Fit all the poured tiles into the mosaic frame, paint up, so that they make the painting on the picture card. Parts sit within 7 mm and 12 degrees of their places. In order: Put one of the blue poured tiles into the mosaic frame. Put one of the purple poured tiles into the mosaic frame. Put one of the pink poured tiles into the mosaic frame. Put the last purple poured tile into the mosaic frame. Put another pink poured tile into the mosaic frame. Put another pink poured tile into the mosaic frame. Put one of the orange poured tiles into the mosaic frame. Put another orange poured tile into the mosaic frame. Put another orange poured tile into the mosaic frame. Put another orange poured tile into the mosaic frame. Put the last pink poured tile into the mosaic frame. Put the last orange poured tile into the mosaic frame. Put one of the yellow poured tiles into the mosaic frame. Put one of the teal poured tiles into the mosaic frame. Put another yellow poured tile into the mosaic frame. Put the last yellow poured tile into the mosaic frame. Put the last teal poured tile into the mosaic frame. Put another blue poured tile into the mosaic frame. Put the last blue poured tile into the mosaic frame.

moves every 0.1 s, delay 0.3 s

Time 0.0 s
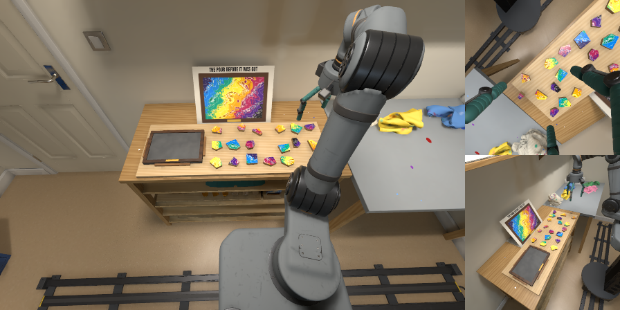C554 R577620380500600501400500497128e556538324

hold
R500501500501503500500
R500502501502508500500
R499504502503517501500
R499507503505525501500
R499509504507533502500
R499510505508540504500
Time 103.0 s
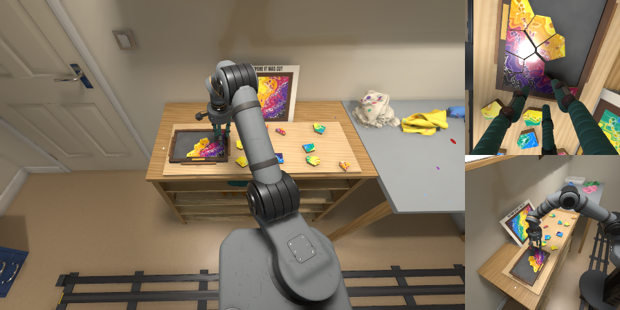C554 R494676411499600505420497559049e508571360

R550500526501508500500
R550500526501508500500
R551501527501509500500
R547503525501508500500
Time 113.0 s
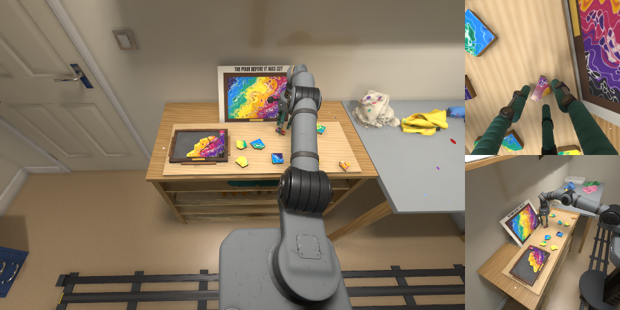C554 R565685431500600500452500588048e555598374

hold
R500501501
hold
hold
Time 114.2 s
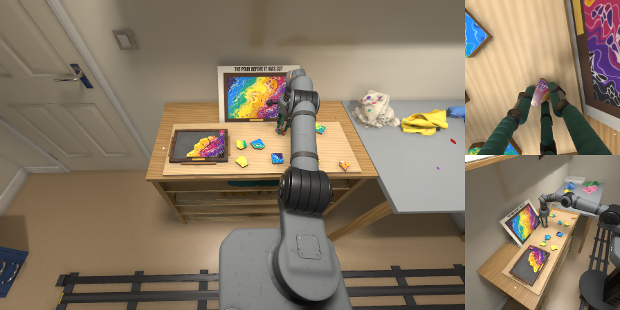C554 R565689431500600500452500588032e555601375

R499480500500499500504
R493476498500495500500
R485479497499489500500
R474484496499480499500
R464488495499471500500
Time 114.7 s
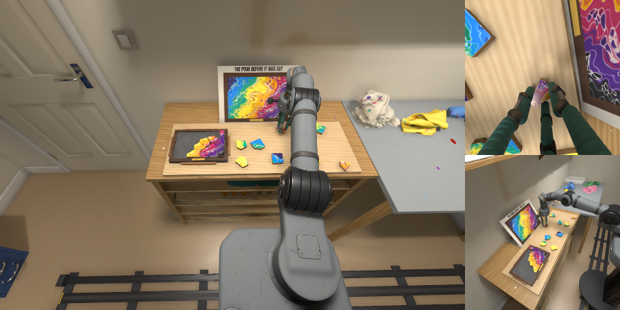C554 R564683431500600501450499587032e555594374

R453493493499462500500
R447498492500457500500
R445500493500456500500
R444500493499455501500
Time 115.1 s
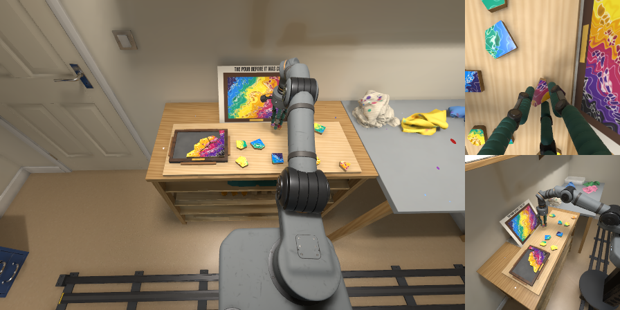C554 R551676429500600500422500563032e545586372

R445500493499455501500
R445500493499455501500
R444500493500455500500
R444500493500455500500
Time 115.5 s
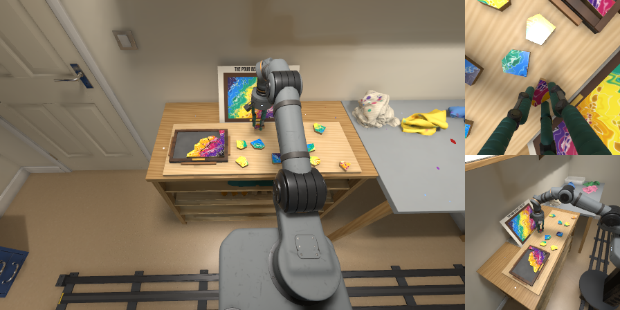C554 R526676426500600500400500499032e531582371

R445500493499455501500
R446501493499456501500
R451503494500460501500
R458505495500466501500
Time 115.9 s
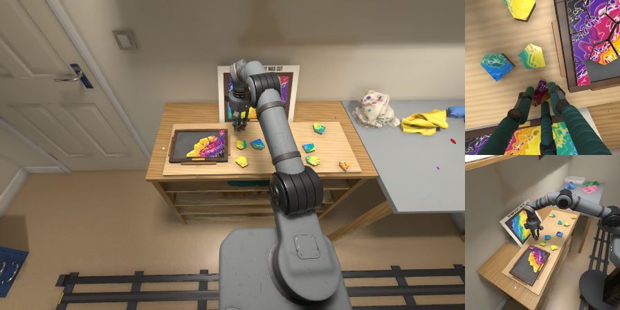C554 R501676423501600500424500435032e516585369

R471507497500476500500
R483509499500485500500
R492506500
R498502500501498501500
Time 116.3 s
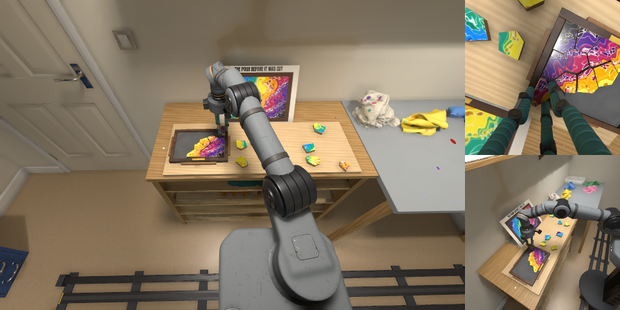C554 R480678420500600500475500403032e504593367

hold
hold
hold
R499501500499499500500
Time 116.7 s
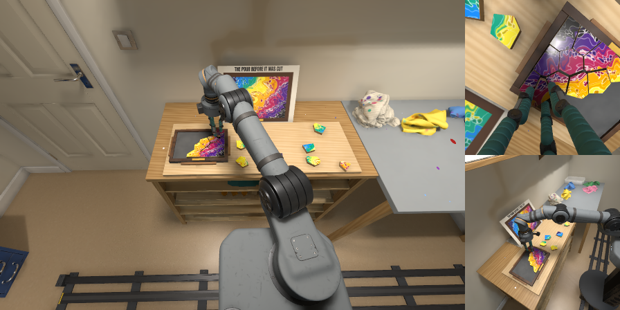C554 R478680420500600500481500402032e503594367

R499502500
R499504501500499499500
R500505501
R500505500
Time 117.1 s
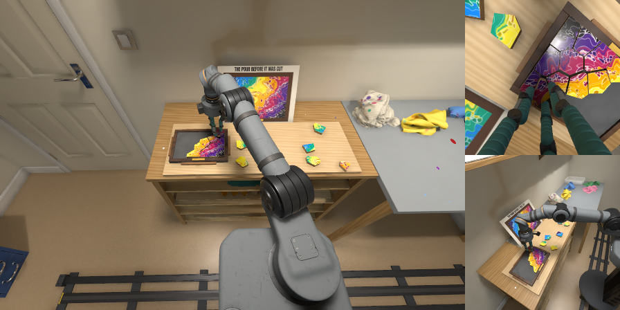C554 R478680420499600500482499402032e502595367

R500504500
R501502499
R501502498
hold
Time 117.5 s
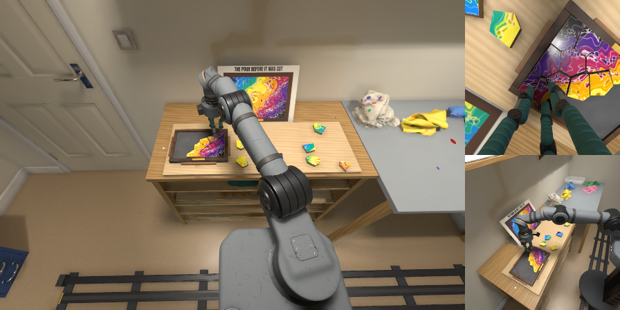C554 R478682420500600500483500402032e502597367

R501502499
hold
hold
hold
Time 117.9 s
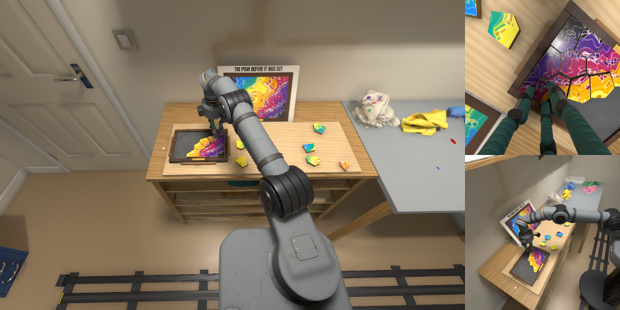C554 R478683419500600500483500402032e502596367

R500500500500500500520
hold
hold
hold
hold
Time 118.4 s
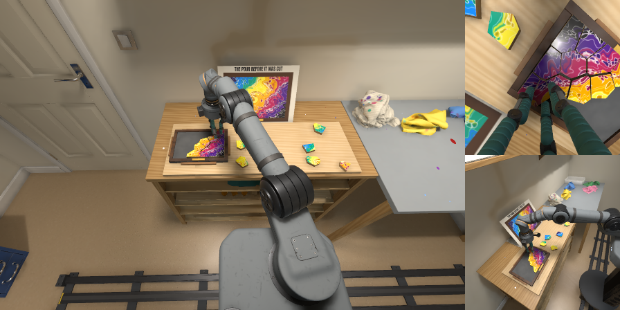C554 R478683419500600500483500402035e502596367

hold
R500496500
R500489500
R503486499500502500500
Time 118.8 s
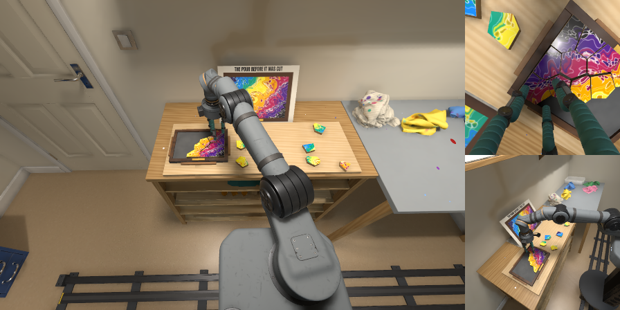C554 R478683419500600500483500402052e502596367

R510489497500505500500
R520492494500511500500
R532494491500518500500
R543496488500525500500
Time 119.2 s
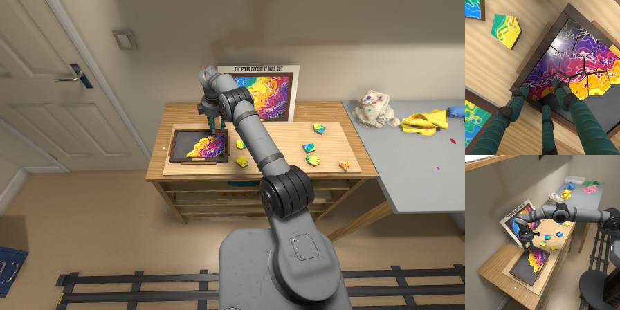C554 R480678419500600500479500402052e504591367

R552498485500530501500
R556499483500533501500
R558500482499534500500
R557500482499534500500
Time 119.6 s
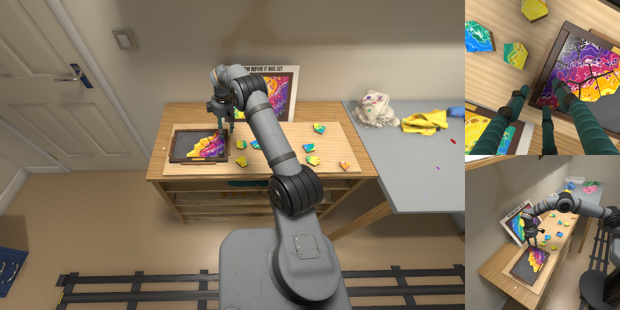C554 R495677415500600501451501413052e517576364

R557500482499534499500
R557500482499534499500
R558500483499534500500
R558500483499533500500
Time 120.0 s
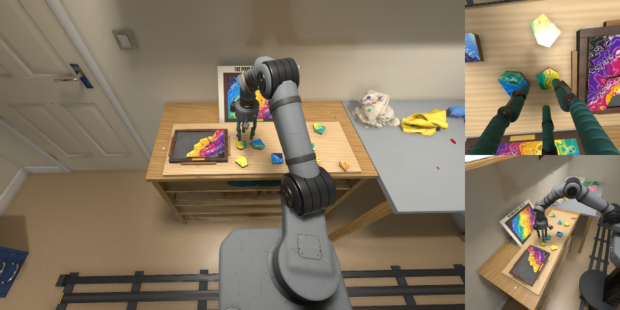C554 R520677407499600501414500449052e534566361

R557500483499533500500
R557500483499534499500
R557500483499534499500
R557499484500533499500
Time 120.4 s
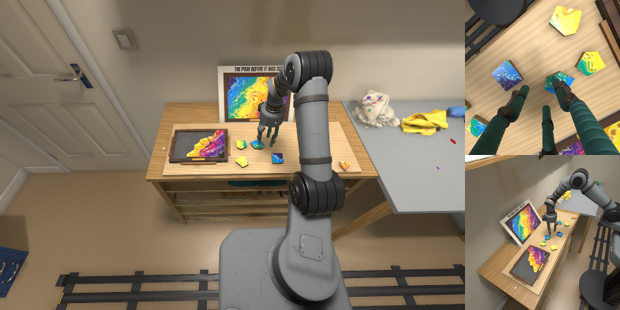C554 R549677399499600500400499506052e551561357

R557500484500533499500
R557500483500534500500
R557500484500534500500
R557500484499533499500
